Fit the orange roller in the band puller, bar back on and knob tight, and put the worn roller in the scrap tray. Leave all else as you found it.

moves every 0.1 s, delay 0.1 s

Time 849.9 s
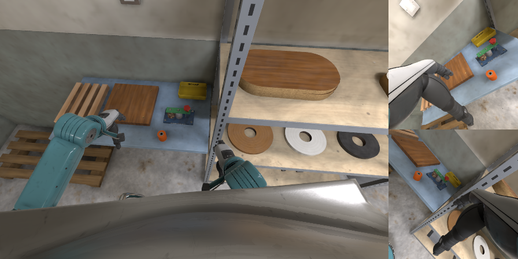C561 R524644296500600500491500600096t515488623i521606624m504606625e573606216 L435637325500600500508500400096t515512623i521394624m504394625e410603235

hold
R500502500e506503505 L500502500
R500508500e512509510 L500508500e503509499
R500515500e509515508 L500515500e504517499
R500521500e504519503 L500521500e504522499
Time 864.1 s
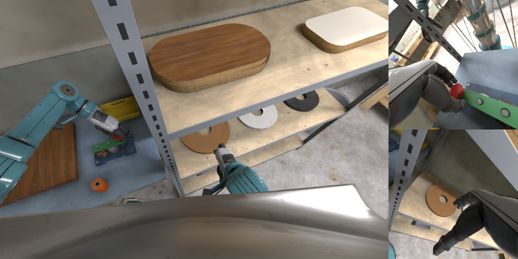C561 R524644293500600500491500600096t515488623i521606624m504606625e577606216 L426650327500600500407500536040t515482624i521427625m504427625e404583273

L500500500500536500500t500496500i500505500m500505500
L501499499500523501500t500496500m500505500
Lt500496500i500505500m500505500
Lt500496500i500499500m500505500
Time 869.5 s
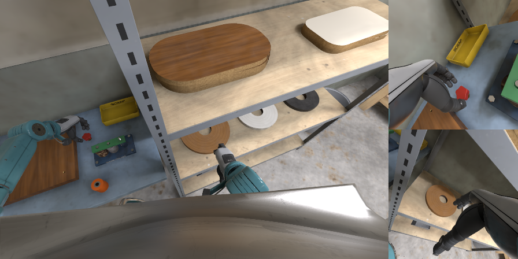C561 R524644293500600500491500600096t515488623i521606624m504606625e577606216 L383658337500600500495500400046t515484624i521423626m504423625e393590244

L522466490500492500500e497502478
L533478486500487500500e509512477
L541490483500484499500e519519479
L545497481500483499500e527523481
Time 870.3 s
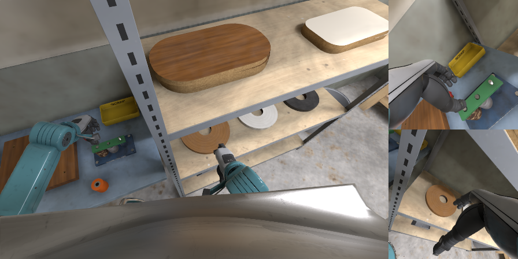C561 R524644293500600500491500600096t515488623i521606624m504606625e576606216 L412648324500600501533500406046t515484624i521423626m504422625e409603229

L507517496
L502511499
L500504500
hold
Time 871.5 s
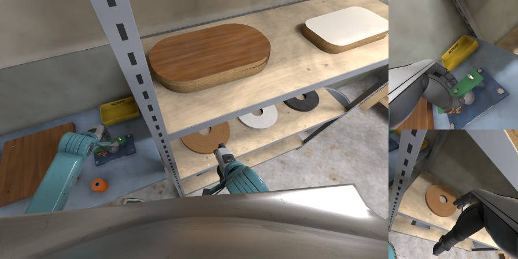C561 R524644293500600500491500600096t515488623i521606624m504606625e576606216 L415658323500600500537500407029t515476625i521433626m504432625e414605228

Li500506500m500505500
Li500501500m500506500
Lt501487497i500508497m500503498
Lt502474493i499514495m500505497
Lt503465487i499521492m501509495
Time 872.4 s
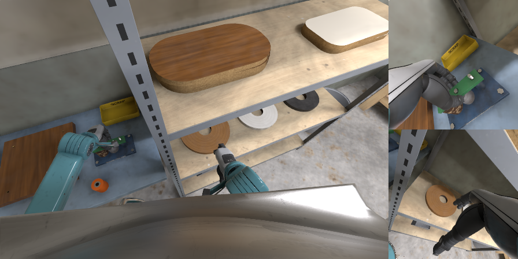C561 R524644293500600500491500600096t515488623i521606624m504606625e577606216 L415658323500600500537500407024t515474624i522435625m505434625e413605228

L500477500
L501474499500501500500
L508476491500506500500
L515482480500511500500
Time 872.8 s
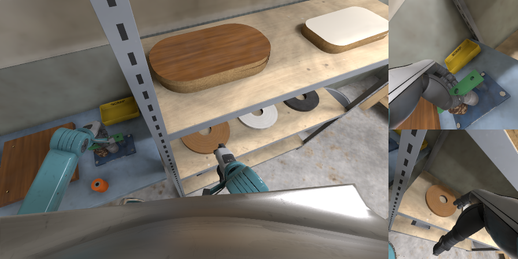C561 R524644293500600500491500600096t515488623i521606624m504606625e577606216 L416648322500600500536500407024t515474624i522435625m505435625e411604227

L520490472500514500500
L522497470500516500500
L524502470500517500500
L523507470500517500500
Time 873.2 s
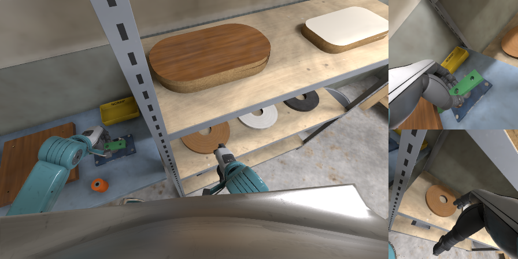C561 R524644293500600500491500600096t515488623i521606624m504606625e577606216 L424645311500600500515500401024t515474624i522435625m505435625e406600216

L519519474500514499500
L515533480500511499500
L509541489500506500500
L504543496
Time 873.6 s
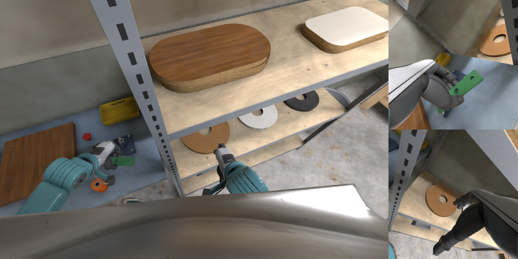C561 R524644293500600500491500600096t515488623i521606624m504606625e577606216 L432656301500600500496500400024t515474624i522435625m505435625e406598209

L501536499500501500500
L500526500
L499517500
L500512500
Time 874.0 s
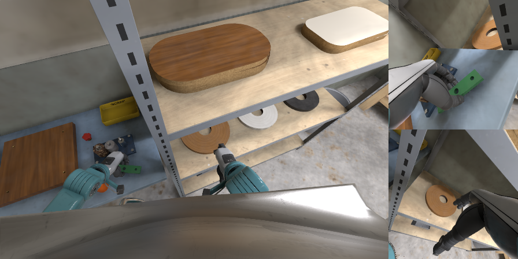C561 R524644293500600500491500600096t515488623i521606624m504606625e577606216 L432670300500600500494500400024t515474624i522435625m505435625e409601210

hold
L500501500
Lt505468488
hold
L500499500
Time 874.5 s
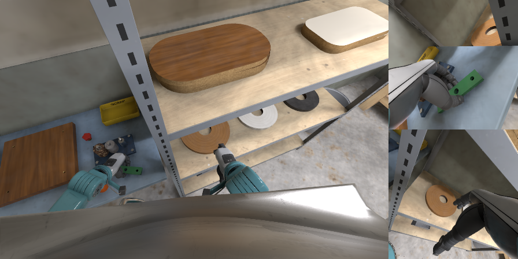C561 R524644293500600500491500600096t515488623i521606624m504606625e576606216 L432672300500600501494501400024t515474624i522436625m505435625e410601210

hold
hold
hold
L500500500t503472491i499518494m500509497
L500501499t501488497i499508498m500504499
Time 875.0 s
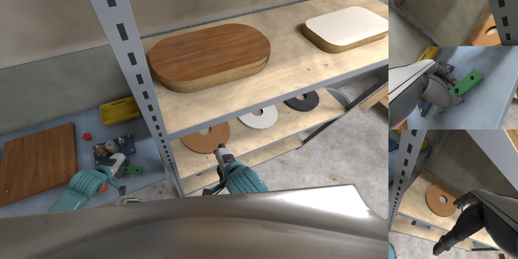C561 R524644293500600500491500600096t515488623i521606624m504606625e577606216 L432672300500600500494500400024t516474624i522436625m505435625e410601210

Lt500501500i500499500m500499500
Li500499500
L499502500t500501500i500498500m500498500
L499500500t500502500i500498500m500498500
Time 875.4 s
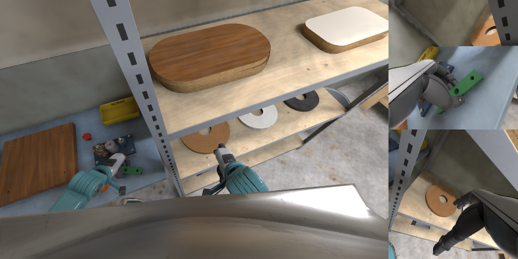C561 R524644293500600500491500600096t515488623i521606624m504606625e576606216 L432672300500600501494501400027t516476624i522434626m505433626e410601210

L500492500t500504500i500495500m500496500
L500482500t500509500i500489500m500491500
L499470500t499512500i500486500m500487500
L498463501499499500500t499509500
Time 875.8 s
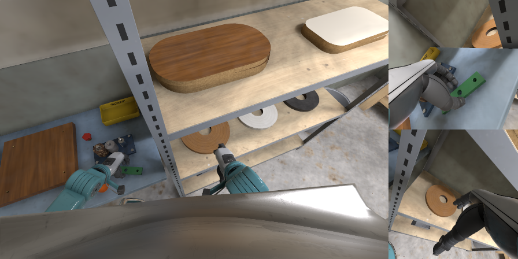C561 R524644293500600500491500600096t515488623i521606624m504606625e577606216 L432667300500600501494501400040t516482624i522426626m504427626e408599209

L491461506499496500500
L483464512500492500500t500501500
L473475519500488500500
L466486524500484500500
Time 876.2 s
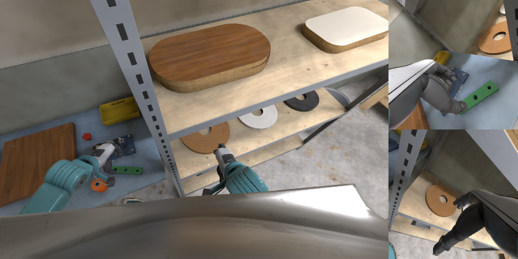C561 R524644293500600500491500600096t515488623i521606624m504606625e577606216 L427651304500600500503500400055t515489624i522418626m504419626e404598211

L463495525500483500500
L463500525500483500500
L466507523500484500500
L472513519500487500500
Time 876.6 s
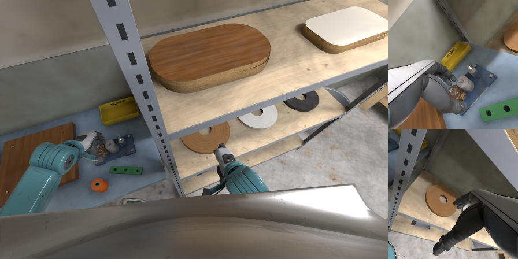C561 R524644293500600500491500600096t515488623i521606624m504606625e577606216 L411649314500600500528500404055t515488624i522418626m504419626e406601220

L483516512501492501500
L493515505
L499510500500499500500
hold
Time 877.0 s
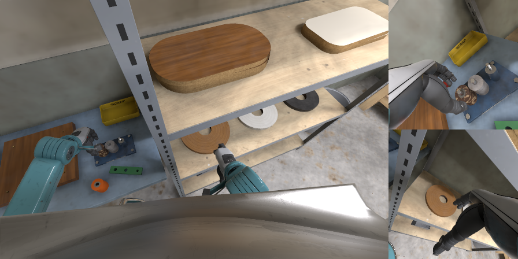C561 R524644293500600500491500600096t515488623i521606624m504606625e577606216 L405656319500600500537500407055t515488624i522418626m504418626e408602223

hold
hold
L500506501t500494500i500505500m500505500
L500512501
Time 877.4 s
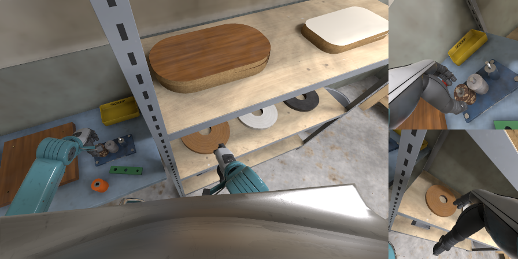C561 R524644293500600500491500600096t515488623i521606624m504606625e576606216 L405657319500600500537500407053t515488624i522419626m504419626e408603224

L500513501i500505500m500506500
L500511502t500496500i500506500m500506500
Lt500496500i500505500m500506500
L500502500t500501500i500506500m500506500
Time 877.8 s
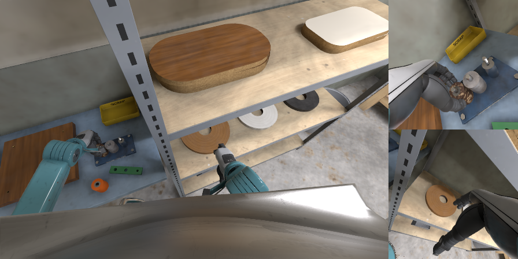C561 R524644293500600500491500600096t515488623i521606624m504606625e576606216 L405661319500600500537500407041t515483625i522426626m505427626e410603225

Li500506500m500506500
L499501500i500506500m500506500
Lt500498500i499502500m500501500
Lt501485498i499507498m500503498
